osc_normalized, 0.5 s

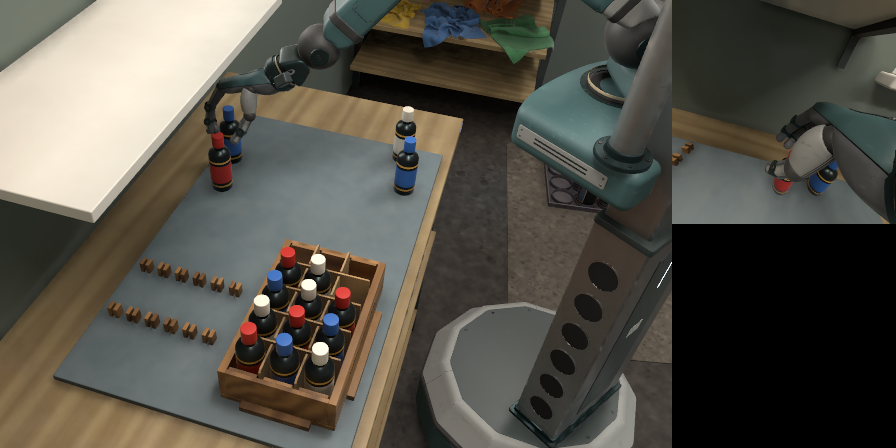R 476 580 978, -8 48 -87, 91 39 13, 33, tips 15 23 125, 22 71 126, 4 70 125. Base. Camera -409 1058 1690, 55 -47 -69, -62 -78 4

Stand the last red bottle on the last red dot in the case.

[0.235, -0.055, -0.043, 0.036, 0.032, -0.107, 0.32, 0.000, 0.000, 0.000, 0.000, 0.000, 0.000, 0.000, 0.000, 0.000, 0.000, 0.000, 0.000]
